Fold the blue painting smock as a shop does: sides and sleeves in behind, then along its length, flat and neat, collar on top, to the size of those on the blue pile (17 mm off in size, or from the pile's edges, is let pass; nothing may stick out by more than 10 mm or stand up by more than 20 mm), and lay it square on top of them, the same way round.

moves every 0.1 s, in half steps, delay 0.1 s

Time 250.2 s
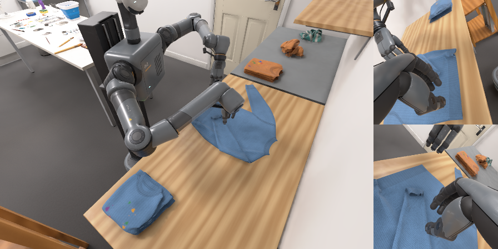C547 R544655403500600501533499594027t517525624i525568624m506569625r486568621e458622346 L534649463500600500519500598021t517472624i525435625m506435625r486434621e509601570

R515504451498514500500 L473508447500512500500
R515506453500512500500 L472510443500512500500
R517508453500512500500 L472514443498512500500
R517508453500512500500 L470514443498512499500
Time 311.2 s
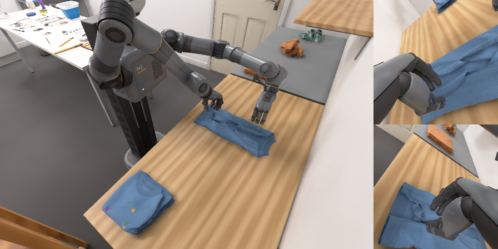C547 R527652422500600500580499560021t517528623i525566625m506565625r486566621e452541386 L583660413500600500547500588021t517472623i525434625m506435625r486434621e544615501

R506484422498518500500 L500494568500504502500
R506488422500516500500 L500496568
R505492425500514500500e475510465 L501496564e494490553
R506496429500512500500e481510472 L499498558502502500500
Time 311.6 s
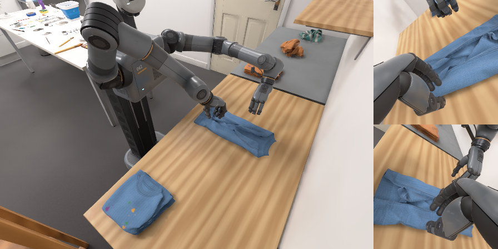C547 R528649404500600500587500549021t517528623i525566625m506565625r486566621e444542377 L583659428500600500549500587021t517472623i525434625m506435625r486434621e543616515

R504498439498510500500e486510475 L500500551
R502498465498506500500e490506486 L499500531500502502500
Re498500499 L500500510
hold
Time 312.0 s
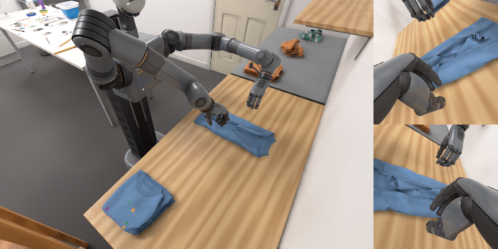C547 R529648394500600500590500544021t517528623i525566625m506565625r486566621e441544371 L583659437500600500550500586021t517472623i525434625m506435625r486434621e542614523

hold
hold
hold
R513500495500504500500t500494501i501505500m500506500r500505500 L504500491500494500500t500506500i501495500m500494500r499494500
R528502487500510500500t500490501i501510500m500511500r499510500 L510500481500486500500t500509500i501491500m500491500r499491500
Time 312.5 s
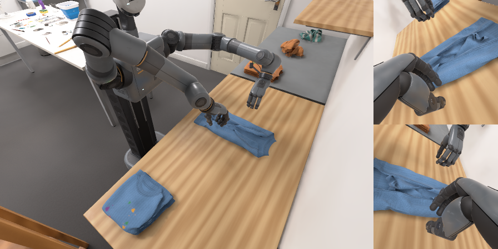C547 R529649394500600500590500544021t517528623i525566625m506565625r486566621e441544372 L583659436500600500550500586021t517472623i525434625m506435625r486434621e542614523

R537504485500514500500t500491500 L515500476500484500500m500492500
R541504482500514500500 L519500475500482498500
R543504481500516500500 L518500471500480498500
R545506481500518500500t500499500 L517500469500478500500
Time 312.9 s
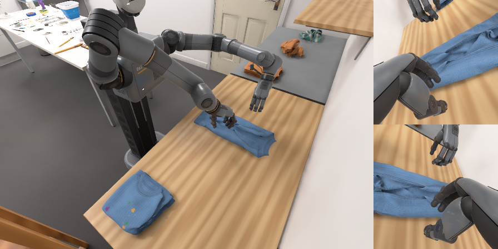C547 R536649391500600500594500535040t517519624i526575625m506576625r485576621e447545374 L586659432500600500540500592038t517480623i526426625m506426625r485425621e543614520

R548508478500518500500 L519500467500476500500
R550510478500520498500 L520500464500476498500
R552512477500520498500 L522500462500476498500
R552512477498520500500 L520500462500474500500
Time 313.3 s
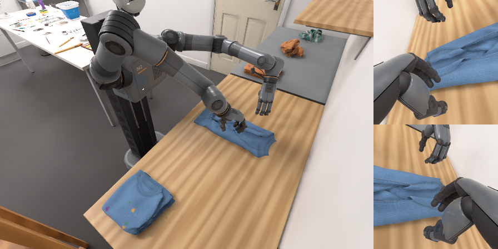C547 R547651386500600500598500522042t517518624i526576625m506576625r485576621e455547380 L591659424500600500523500597039t517481623i526425625m506425625r485425621e543614516

R552512477498520500500 L520498462500474500500
R552514477500520500500e539530515 L521498460500474498500
R552516477500516502500e534540496 L519502460501474498500
R552520477499512504500e533546490 L519504460504474499500
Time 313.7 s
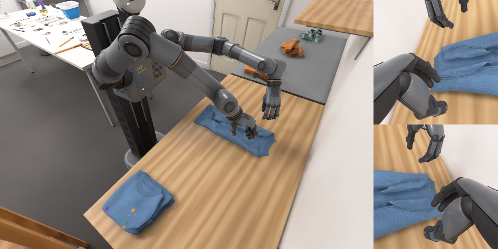C547 R560654380499600501600501505042t517518624i526576625m506576625r485576621e466556384 L596659415500600500500500600039t517481623i526425625m506425625r485425621e544614508

R551522480499512504500e533550490 L517506461504476499500
R549524480499512504500e530556487 L517512461506478501500
R545524481499512504500e528556489 L518516463506478501500
R543526483499510504500e529560491 L516518465506478499500
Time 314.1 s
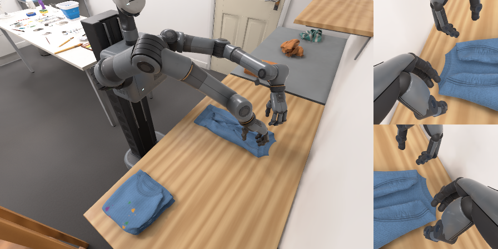C547 R570658376495600501600505497042t517518624i526576625m506576625r485576621e472565381 L600660407498600504484496599039t517481623i526425625m506425625r485425621e545614500

R539524484501510504500e525560492 L513518468506480499500
R536524485501510504500 L511518471506482501500
R532520486499508502500 L510518475504484501500
R526518490499506502500 L509514477504488499500
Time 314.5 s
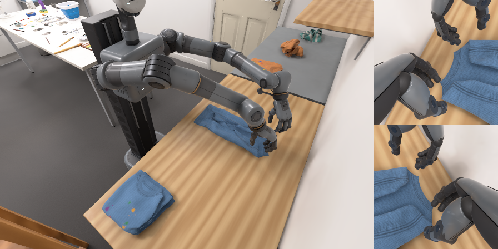C547 R579664372491600502599510488042t517518624i526576625m506576625r485576621e477578380 L603664400497600508469491595039t517481623i526425625m506425625r485425621e543614489

R516510496 L505508486502492500500
R504504499
hold
hold
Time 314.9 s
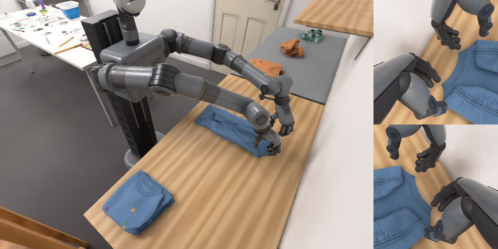C547 R583667371489599501598511486042t517518624i526576625m506576625r485576621e480585381 L604667397496599510463489592039t517481623i526425625m506425625r485425621e542614484

hold
hold
hold
R500498498
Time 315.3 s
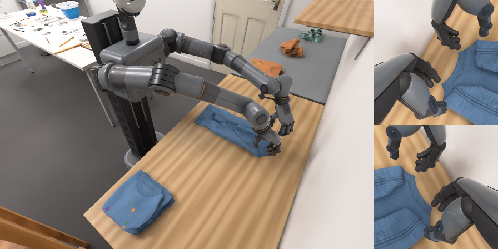C547 R582667371489599501598511486042t517518624i526576625m506576625r485576621e480585381 L604667397496599510463490592039t517481623i526425625m506425625r485425621e542614484

hold
hold
hold
R500502500500504500500 L500502500500498500500
R500502500500506498500 L500504500500494500500
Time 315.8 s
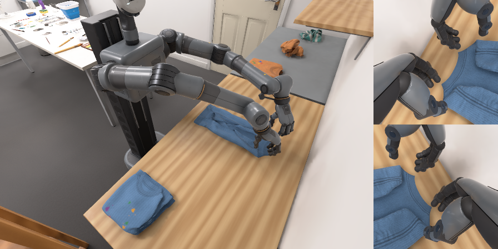C547 R582667371489599501598511485042t517518624i526576625m506576625r485576621e480585381 L604666397496599510463490592039t517481623i526425625m506425625r485425621e542614484

R500504498500508498500 L500506500500492498500
R497508497500510500500 L498508500500490498500
R498512499500512500500e500502502 L498512500498490500500
R498516499500512498500e500502500 L500516500498488500500
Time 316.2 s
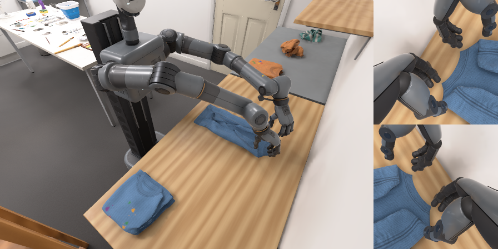C547 R582668370490600502597510479042t517518624i526576625m506576625r485576621e480584382 L604668397496600509457490590039t517481623i526425625m506425625r485425621e542615486

R498518500500510498500e502504501 L500518500500488498500
R500518500500510498500e505508503 L498518499500490498500
R498520500500508500500e502510501 L498520500498492500500e501502504
R498522500500506500500e502512500 L500522500500494500500
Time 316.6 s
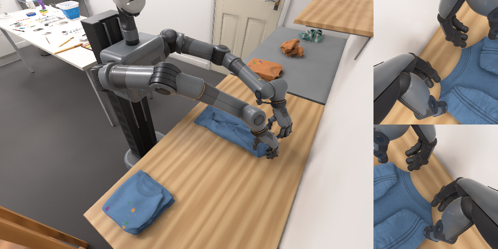C547 R582671370492600503595509471042t517518624i526576625m506576625r485576621e481585383 L604672397496600508450491586039t517481623i526425625m506425625r485425621e542617487

R500520500e501514498 L500520500
R500520500e501518494 L498520500
R500512500 L500512500
L500504500
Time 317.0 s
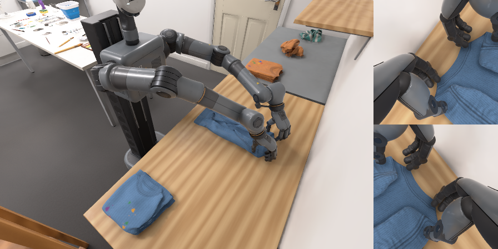C547 R582676370492600503595509469041t517518624i526575625m506576625r485576621e481589382 L604676397496600508448491585039t517481623i526425625m506425625r485425621e542618486

Ri500501500
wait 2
Ri500502500
Rt500503500i500498500m500497500r500497500 Lt500498501i500503500m500503500r500503500
R496506501t500505500i500496500m500494500r501494500 L499504502t500495500i500505500m500506500r500506500
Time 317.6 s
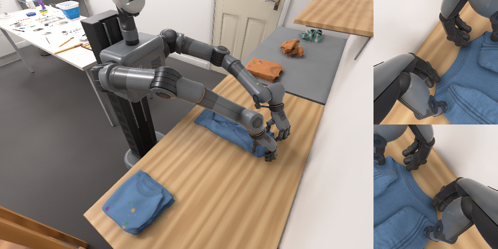C547 R582676370492600503595508469041t517518624i526575624m506576625r485576621e481589382 L604676397496600507448491585038t517481624i526426625m506426625r485426621e542618486

R495506503501500504500t500505500 L497504503502500501500
R493506504t500505500i500496500m500494500r501494500e497506488 L497504505t500495500i500505500m500506500r501506500
R495506503501500504500t500504500i500496500m500494500r501494500e495506489 L497504505502500501500t500496500i500505500m500506500r501506500
R495504503501500504500t500504500m500494500r501494500e499504494 L495502505503500503500t500496500i500505500m500506500r501506500
